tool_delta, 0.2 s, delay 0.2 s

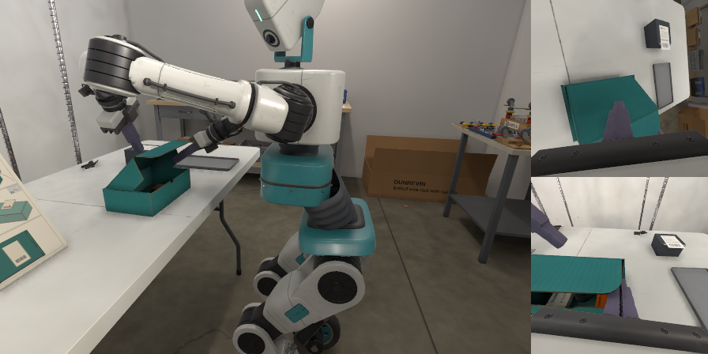R -312 301 1037, -81 56 20, 29 7 96, 2. L -397 233 921, 6 84 53, 19 -53 82, 0. Base. Camera 1157, 1 33 94, 100 -2 0

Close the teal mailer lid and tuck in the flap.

R500500500500500500510 L492512523495493499502
